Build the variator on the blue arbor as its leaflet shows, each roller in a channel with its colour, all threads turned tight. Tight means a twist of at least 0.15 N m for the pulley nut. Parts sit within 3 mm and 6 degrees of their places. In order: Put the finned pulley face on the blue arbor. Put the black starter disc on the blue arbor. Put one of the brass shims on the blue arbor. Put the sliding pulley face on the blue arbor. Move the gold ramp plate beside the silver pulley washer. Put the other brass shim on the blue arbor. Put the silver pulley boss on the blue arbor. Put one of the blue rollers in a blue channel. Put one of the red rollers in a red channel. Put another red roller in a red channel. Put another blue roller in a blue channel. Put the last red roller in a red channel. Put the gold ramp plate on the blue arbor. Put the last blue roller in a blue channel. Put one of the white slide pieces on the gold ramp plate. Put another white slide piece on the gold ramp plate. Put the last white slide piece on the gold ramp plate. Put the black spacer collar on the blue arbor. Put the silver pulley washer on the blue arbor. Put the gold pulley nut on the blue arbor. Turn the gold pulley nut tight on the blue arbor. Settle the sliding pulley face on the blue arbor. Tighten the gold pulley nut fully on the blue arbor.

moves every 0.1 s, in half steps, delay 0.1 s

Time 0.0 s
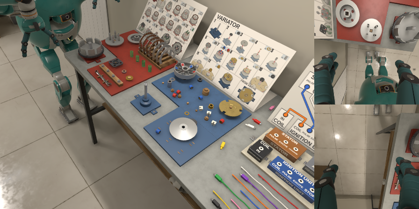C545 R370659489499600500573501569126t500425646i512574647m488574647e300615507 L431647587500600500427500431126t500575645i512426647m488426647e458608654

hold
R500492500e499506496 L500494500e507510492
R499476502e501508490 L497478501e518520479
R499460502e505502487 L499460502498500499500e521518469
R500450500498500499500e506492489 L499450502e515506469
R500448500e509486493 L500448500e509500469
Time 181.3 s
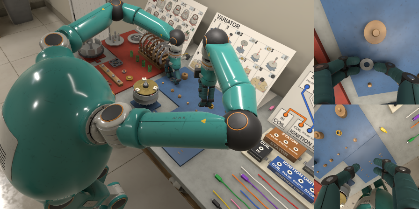C545 R541656410500600499507499400030t500476646i512523647m488523647e545610338 L521699490500600501539500408026t500522629i512480630m488479630e453625518

Li500505500m500505500
Lt500497500i500505500
Lt500501500i500501500m500500501
Lt500499499i500501499m500501499
Lt500498498i500502498m500502498
Lm500502499
Lt500496499i500503499m500503499
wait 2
L500482500
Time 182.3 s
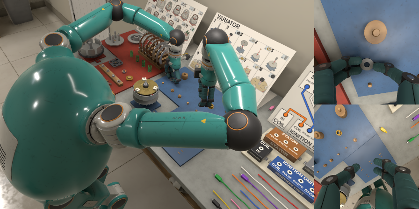C545 R541656410500600499507499400030t500476646i512523647m488523647e545610338 L520699490500600501540500408021t500521629i512483630m488483630e453625518

L498460495
L488436481
L474422464
L461418446
L451422432
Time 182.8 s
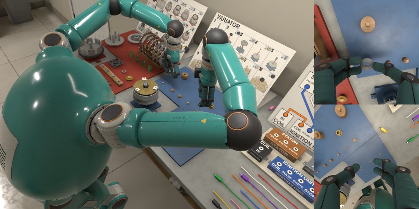C545 R541656410500600499507499400030t500476646i512523647m488523647e545610338 L517684485501600501540500408021t500521630i512483631m488483631e451619518

L444434424e487448489
L440446418
L437458413
R500500500 L436466410
L439472413
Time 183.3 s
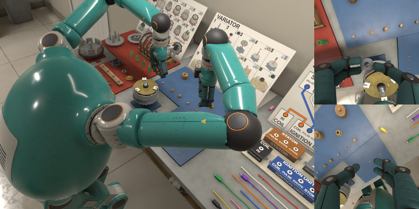C545 R541656410500600499507499400030t500476646i512523647m488523647e545610338 L501669463501600501540500408021t500521630i512483631m488483630e448606515

L445478422
L458492443e507476481
L474502466
L487506483
hold
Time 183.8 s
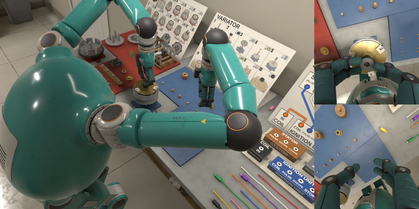C545 R541657410500600499507499400030t500476646i512523647m488523647e545610338 L489666447501600501540500408021t500521630i512483631m488483630e450600510

L500500500
hold
hold
L499504502498498499500
L499510502496498499500
L499512502496500499500
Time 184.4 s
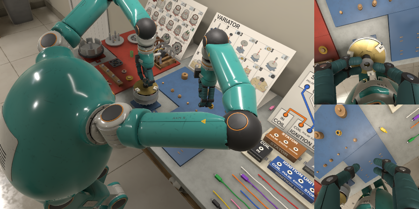C545 R541657410500600499507499400030t500476646i512523647m488523647e545610338 L489667447501600500540499408021t500521630i512483631m488483630e450600510

L500512500
L500510500498500499500
L500510500
L500512500
L500512500
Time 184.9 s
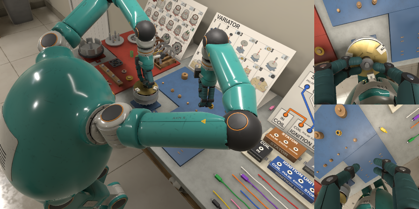C545 R541657410500600499507499400030t500476646i512523647m488523647e545610338 L489670447502600498540497408021t500521630i512483631m488483630e450602511

hold
hold
hold
R508506513500482500500 Lt500498499i500502499m500502499
R519512530500462500500 Lt500500501i500501500m500501500
R531522551500454500500 Lt500502500i500498500m500498500
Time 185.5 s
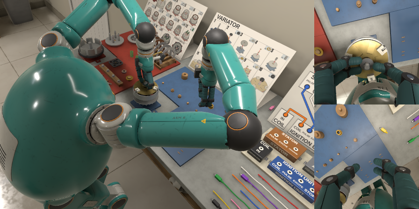C545 R542657411500600499512499401030t500476646i512523647m488523647e545610339 L489671447502600498540497408021t500521630i512483631m488483630e450603511

R541532565500452500500 L500498500t500503500i500497500m500497500
R549544574500452500500 L500478500t500505499i500493500m500494500
R550554576502454501500e516524569 L499456504m500494500
R543566572502454501500 L493438521500502500500t500502500
R538576562501452498500 L485432543
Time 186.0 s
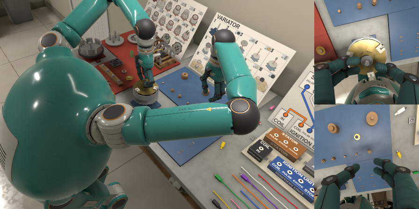C545 R553667428499600499553499415030t500476646i512523647m488523647e550616355 L489666447502600498540497408030t500525630i512478631m488478631e449601511

R531582551501452498500 L473452579502504501500e428492543
R524582540503452499500 L463480608t500499500e409508555
R517566529503452499500 L458496621501504503500e397522560
R511546518501456498500 L458500623501504503500e396526551
R507522509501472498500 L458498623502504501500
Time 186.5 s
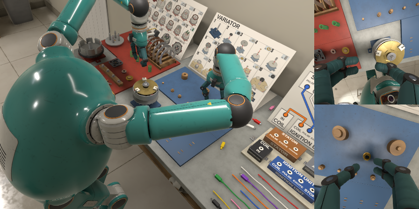C545 R561687441499600499585500447030t500476646i512523647m488523647e553626368 L481656470501600498537498407032t500525630i512476631m488476631e428601523

L459498619502504501500
L461498613502504501500
L466498605504504501500
L474500580504504501500
L484502554502504501500
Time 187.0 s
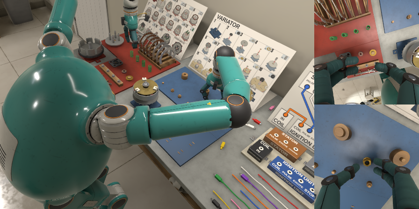C545 R561690442500600499591499458030t500476646i512523647m488523647e553628369 L470656501501600499534499406032t500525630i512476631m488476631e403608531

L491502526
hold
L500500500
hold
R500502500
R500508500
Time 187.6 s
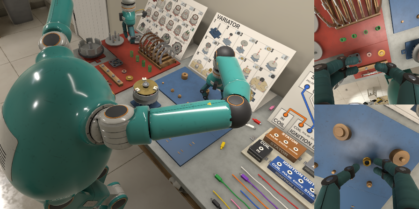C545 R561690442500600499591499458030t500476646i512523647m488523647e553627369 L468656508500600500532500405032t500525630i512476631m488476631e398610531

R500516500
R500520500
R498520499
R498516499
R500510500
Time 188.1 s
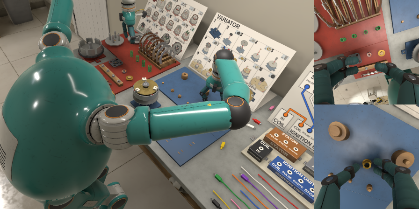C545 R561694442500600499591499458030t500476646i512523647m488523647e553629369 L468656508500600500532500405032t500525630i512476631m488476631e398610531

hold
R500502500
hold
hold
Rt500504500i500494500m500495500
Rt500505500m500494500
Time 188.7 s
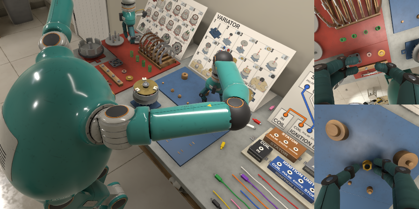C545 R561695442500600499591499458030t500476646i512523647m488523647e553630369 L468656508500600500532500405032t500525630i512476631m488476631e398610531

Rt500505500i500494500
Rt500505500i500493500m500494500
R502500501t500505500i500494500m500494500
Rt500505500i500493500m500494500
Rt500505500i500493500m500494500
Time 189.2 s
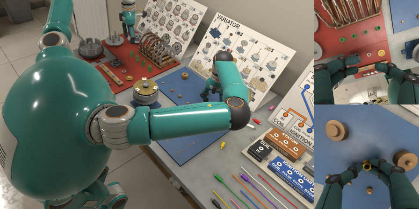C545 R562695442500600499591499458014t500483646i512514647m488515647e553630369 L468656508500600500532500405032t500525630i512476631m488476631e398610531

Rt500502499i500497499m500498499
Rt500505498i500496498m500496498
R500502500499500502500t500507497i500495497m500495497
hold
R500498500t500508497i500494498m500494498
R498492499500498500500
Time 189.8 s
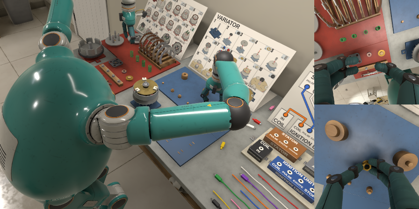C545 R562695442500600499591500458011t500484646i512512647m488512646e553630369 L468656508500600500532500405032t500525630i512476631m488476631e398610531

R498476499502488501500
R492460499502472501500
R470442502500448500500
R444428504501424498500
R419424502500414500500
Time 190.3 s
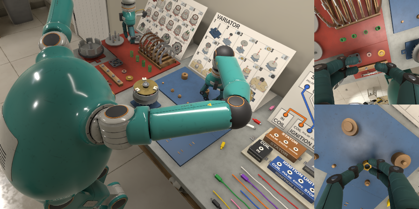C545 R559687442499600499598500478010t500485645i512512647m488512647e553627368 L468656508500600500532500405032t500525630i512476631m488476631e398610531

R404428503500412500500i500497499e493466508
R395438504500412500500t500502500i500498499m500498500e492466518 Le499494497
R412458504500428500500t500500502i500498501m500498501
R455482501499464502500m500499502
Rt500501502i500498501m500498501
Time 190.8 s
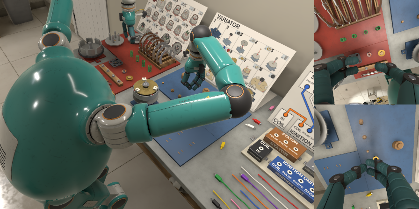C545 R535670443501600500585499553000t500492643i512506645m488506645e551619371 L468656508500600500532500405032t500525630i512476631m488476631e398609531

Rt500503501
R500500500500500500500t500499500i500499500m500499500
R498494499t500492501i500507501m500507501
R500488500t500474503i500527503m500526503
R502480501500502500500t500464502i500543501m500536502
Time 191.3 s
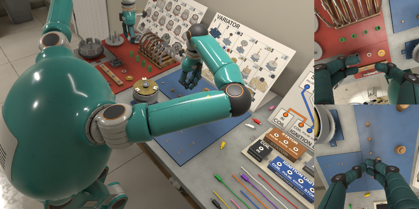C545 R533669443500600500582500557000t500491645i512505646m488506647e551619371 L468656508500600500532500405032t500525630i512476631m488476631e398609531

R503474499500506500500t500463499m500537500
R507482492498530499500t500474497i500527497m500528497
R515498482497562497500
R520512477495582496500
R520522479496586494500e499492485
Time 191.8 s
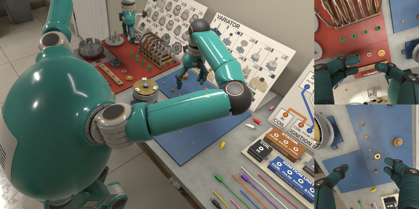C545 R535665441501600499593500536085t500448646i512550647m488550647e551616370 L468656508500600500532500405032t500525630i512476631m488476631e398609531

R517528482496586494500
R514530484496586494500
R512532485495588496500
R510534489495588496500
R509536493496586494500
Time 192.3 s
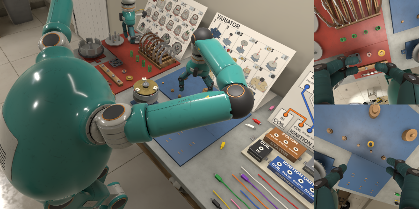C545 R539672436502600493590495457090t500446645i512553646m488553646e551616367 L468656508500600500532500405032t500525630i512476631m488476631e398609531

R508536494498586495500e500502500
R506538494498588495500
R506536494495588496500
R506536494495586496500
R506532494496586494500
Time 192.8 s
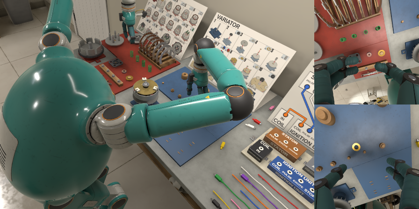C545 R541682434499599488530489405090t500446645i512553646m488553646e551618368 L468656508500600500532500405032t500525630i512476631m488476631e398609531

R506526496496586494500e501502496
R503518497495586496500e500498500
R503510499497562497500e499496496
hold
R500500500500506500500
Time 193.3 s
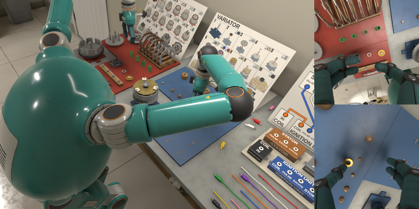C545 R542688433494599486458485410090t500446645i512553646m488553646e552619367 L468656508500600500532500405032t500525630i512476631m488476631e398609531

R498502499500500500500
R500500500
hold
R499504502
R499514502
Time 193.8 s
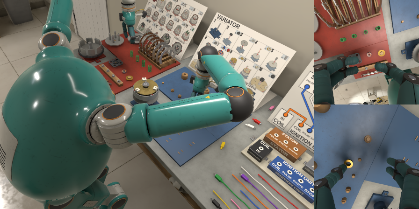C545 R542688433494599487457485411090t500446645i512553646m488553646e552619367 L468656508500600500532500405032t500525630i512476631m488476631e398609531

R499516502
R500512500
R500508500
R500506500
R501504503
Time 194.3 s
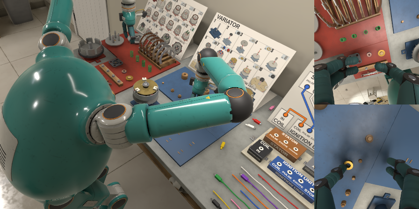C545 R542691433494599487457485411090t500446645i512553646m488553646e552621368 L468656508500600500532500405032t500525630i512476631m488476631e398609531

R504504506
R506504508
R504504508
R504506508
R503504510
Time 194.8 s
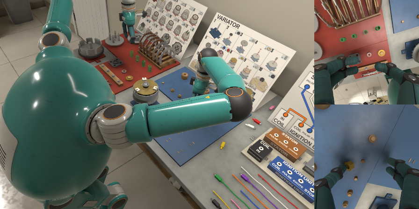C545 R543692435494599487457485411090t500446645i512553646m488553646e552621369 L468656508500600500532500405032t500525630i512476631m488476631e398609531

R503506510
R504506508
R506506508
R504504508
R504502508
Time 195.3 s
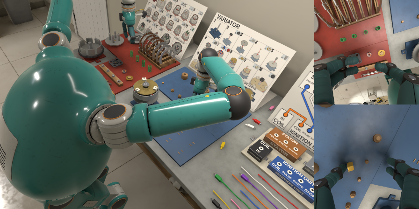C545 R544693437494599486457485411090t500446645i512553646m488553646e552622372 L468656508500600500532500405032t500525630i512476631m488476631e398609531

R505502510
R507498511
R505494510
R504486512
R504476512
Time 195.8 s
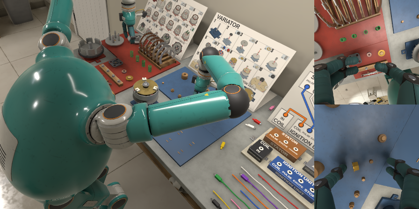C545 R545693439494599487457485411090t500446645i512553646m488553646e552623374 L468656508500600500532500405032t500525630i512476631m488476631e398609531

R509468518
R511466523
R508476520
hold
hold
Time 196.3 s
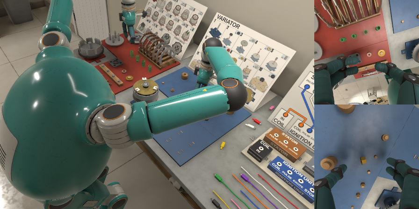C545 R548686444494599486457485411090t500446645i512553646m488553646e550620378 L468656508500600500532500405032t500525630i512476631m488476631e398609531

hold
R493474477500498500500
R484458454500496500500
R476490441502494501500
R475534438500494500500
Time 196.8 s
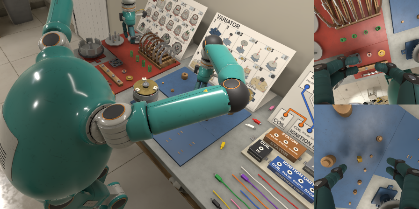C545 R546681440494599487458486410090t500446645i512553646m488553646e551618373 L468656509500600500532500405032t500525630i512476631m488476631e398609531

R486536461500496500500
R496514488
hold
hold
R500508500497500501500
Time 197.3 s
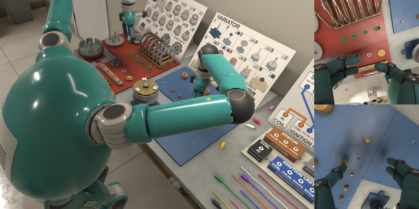C545 R542686432495599487461486409090t500446645i512553646m488553646e552619365 L468656508500600500532500405032t500525630i512476631m488476631e398609531

R500516500
R499518502
R499512502e499496502
R500506500e499498502
R500506500e501504504
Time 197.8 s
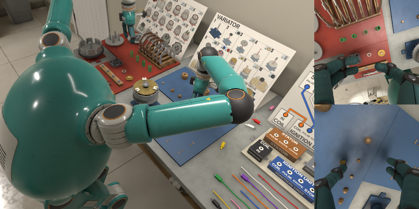C545 R542689432494599486461485409089t500446645i512553646m488553646e552620366 L468656508500600500532500405032t500525630i512476631m488476631e398609531

R501504503e500502506
R504502508
R504502512
R504502512
R505502510t500498501
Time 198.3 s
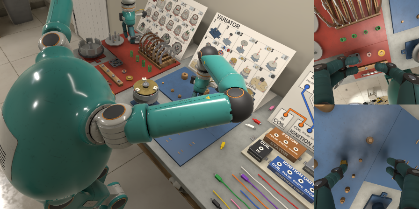C545 R543688433495599487461486409089t500447645i512553646m488553646e552620368 L468656508500600500532500405032t500525630i512476631m488476631e398609531

R505502510
R504502512
R504504512
R505504510
R506504508
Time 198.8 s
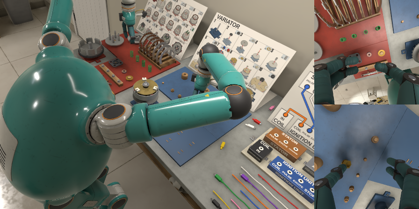C545 R544689436494599487461485409091t500445646i512553646m488553646e551620371 L468656508500600500532500405032t500525630i512476631m488476631e398609531

R506504508t500501500
R505502510
R504498512
R504490512
R504482512
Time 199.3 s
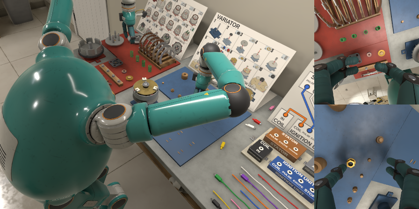C545 R546689439494599486461485409090t500445646i512553646m488553646e551621374 L468656508500600500532500405032t500525630i512476631m488476631e398609531

R506474513
R508468520
R510468525
R507480517
hold
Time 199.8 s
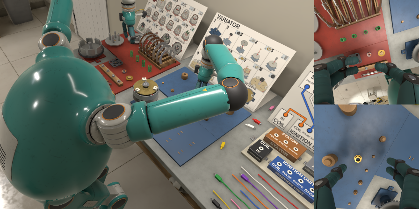C545 R548682444494599486461485409090t500445646i512553646m488553646e550619378 L468656508500600500532500405032t500525630i512476631m488476631e398609531

hold
hold
R500490500t500508499i500491500m500491500
R502480501500498500500t500512499i500487500m500487500
R502476505502484501500i500487500m500487500
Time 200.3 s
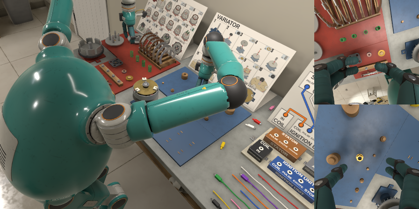C545 R548680444494599486461485409083t500449646i512549646m488549646e550618378 L468656508500600500532500405032t500525630i512476631m488476631e398609531

R504482508504466501500t500507500i500488500m500488500
R502510511508446501500t500505500i500488500m500488500
R502538511510432501500t500505500i500488500m500488500
R504550508511426499500t500509500i500488500m500488500e508524490
R503546503513424500500t500512500i500495500m500495500e508520484
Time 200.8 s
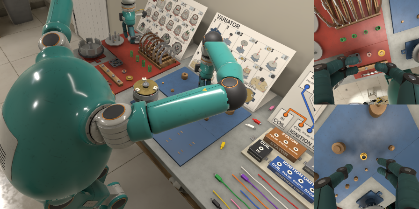C545 R549682447498600490504491401053t500460645i512530646m488530646e550620378 L468656508500600500532500405032t500525630i512476631m488476631e398609531

R502538501512422502500t500512500i500495500m500495500e508518477
R500528500512428502500t500505500i500499500m500499500
R500514500508454501500i500495500m500495500
Rt500503500i500498500m500498500
Rt500502500i500499500m500499500
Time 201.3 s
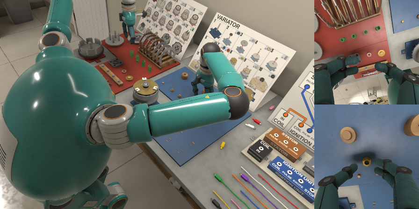C545 R549690447500600499557500418036t500471645i512524646m488524646e552624374 L468656508500600500532500405032t500525630i512476631m488476631e398609531

Rt500506499i500497499m500497499
R500502500t500500501i500500501m500499500
R500508500t500503500i500497500m500497500
R500516500t500501501i500501501m500501501
R499522502498500499500i500501500
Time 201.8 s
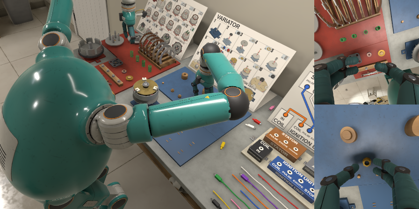C545 R549691447500600499557499418029t500475645i512522647m488521646e552625374 L468656508500600500532500405032t500525630i512476631m488476631e398609531

R499522502
R500516500
R501510498
hold
hold
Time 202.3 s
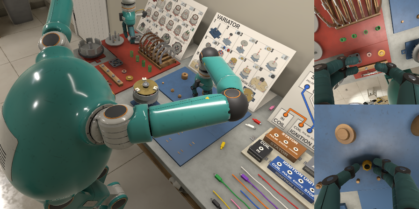C545 R549695447500600499557499418030t500476646i512523647m488522647e552627374 L468656508500600500532500405032t500525630i512476631m488476631e398609531

hold
Rt500506500i500495500m500494500
hold
Rt500506500i500495500
Rt500506500i500495500m500494500
Rt500506500i500495500m500494500
Rt500506500i500495500m500494500
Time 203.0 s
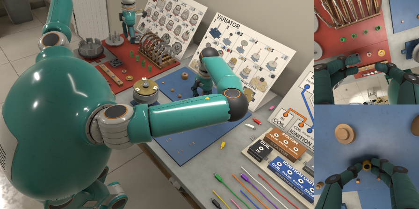C545 R549695447500600499557499418017t500483646i512518647m488516647e552627374 L468656508500600500532500405032t500525630i512476631m488476631e398609531

Rt500501500i500497500m500497500
Rt500505498i500497499m500497499
Rt500508496i500495497m500495497
hold
R499500502t500509497i500494498m500494498
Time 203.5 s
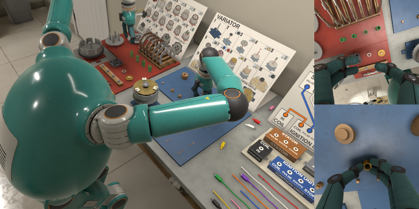C545 R549695447500600499557499418011t500486646i512515647m488513647e552627374 L468656508500600500532500405032t500525630i512476631m488476631e398609531

R499496502t500508497
R500488500
R500480500500498500500
R494466500500478500500
R481450500500444500500
